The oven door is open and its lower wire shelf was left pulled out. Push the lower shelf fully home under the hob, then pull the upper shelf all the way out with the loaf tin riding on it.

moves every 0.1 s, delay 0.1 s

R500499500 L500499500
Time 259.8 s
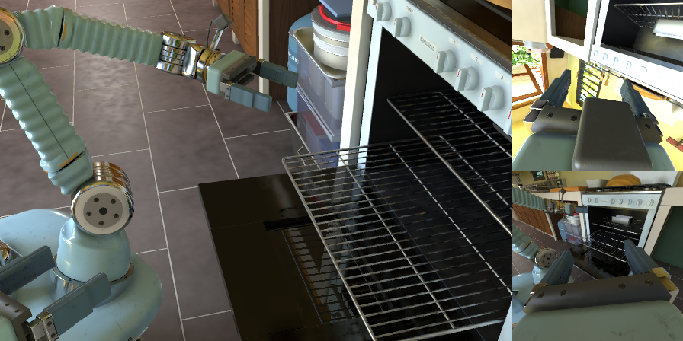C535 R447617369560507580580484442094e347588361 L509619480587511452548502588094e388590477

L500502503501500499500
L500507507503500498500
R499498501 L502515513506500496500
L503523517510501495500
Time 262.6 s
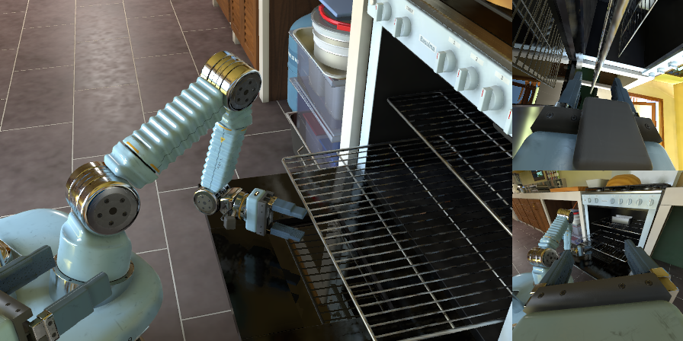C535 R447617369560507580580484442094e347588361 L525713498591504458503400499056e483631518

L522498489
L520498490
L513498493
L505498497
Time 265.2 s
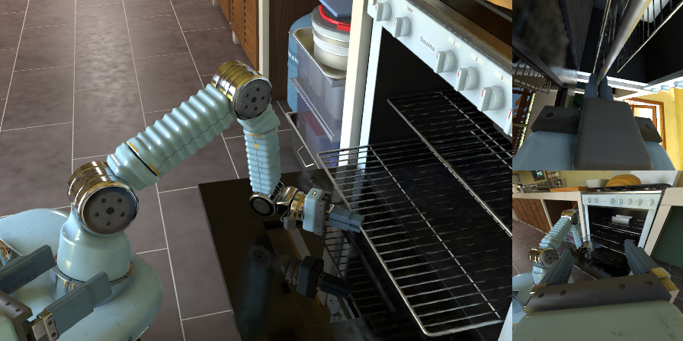C535 R447617369560507580580484442094e347588361 L562713501591501458501400500008e490635512

L555497515
L555497515
L554497515
L552497515
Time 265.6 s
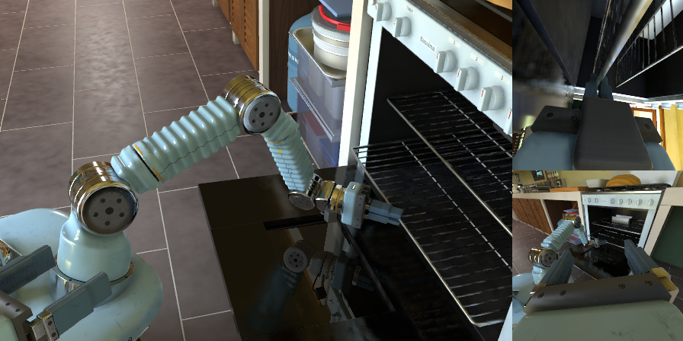C535 R447617369560507580580484442094e347588361 L585713507590501457501400500008e494644510

L544497513
L535497511
L524497508
L515497506
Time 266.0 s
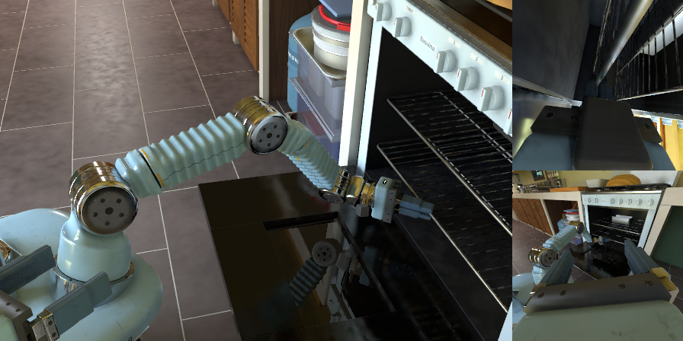C535 R447617369560507580580484442094e347588361 L600713511590501457501400500008e497654509

L507497504
hold
hold
L501497502502499502540
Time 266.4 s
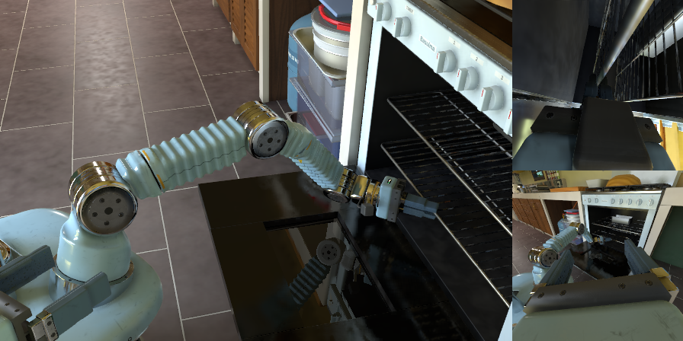C535 R447617369560507580580484442094e347588361 L600713511590501457501400500008e498655509

L497498501502499502540
L490500498502500502538
L482498499
L472492501
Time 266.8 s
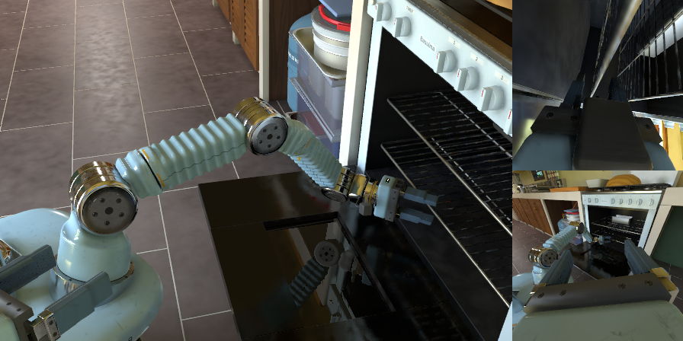C535 R447617369560507580580484442094e347588361 L597712512590503457503400498056e497651510

L464485501
L471468501
L483451499
L493441499
